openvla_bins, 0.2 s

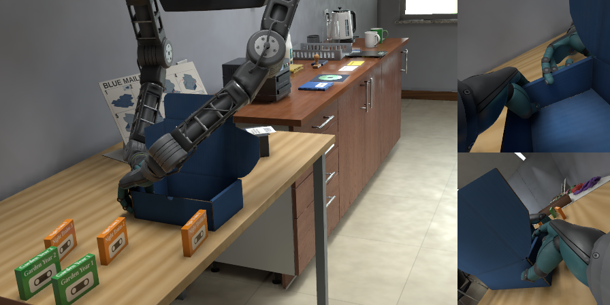R -184 78 1668, 78 39 -50, -57 12 -81, 52, tips 15 2 124, 27 95 125, 6 43 74, -10 40 66. L -237 140 1606, 0 86 51, 92 20 -33, 3, tips 15 -34 123, 21 -52 125, 6 -53 124, -12 -56 121. Base. Camera 644, -7 -95 -31

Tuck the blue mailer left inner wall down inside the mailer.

128 128 128 128 128 128 131 128 128 128 126 126 128 128 128 128 128 128 128 128 128 128 128 128 128 0 128 128 128 128 128 128 128 128 128 128 128 128 128 128 128
